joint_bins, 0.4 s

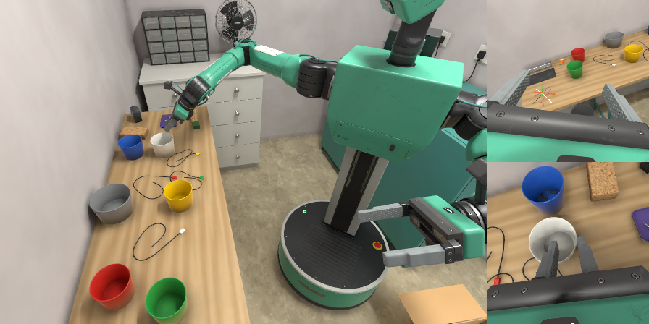R joints 94 113 -99 121 -133 70 70, 384 -704 112, 38 -53 -76, -80 -59 1, 28. L joints 51 29 -23 112 -109 65 -27, 641 90 323, 53 -80 -27, -83 -42 -38, 110. Torso joints 589. Camera 974 48 693, -64 -42 -65, -55 83 0

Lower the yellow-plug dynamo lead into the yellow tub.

121 106 115 175 100 195 222 66 129 128 128 128 128 129 129 255 126
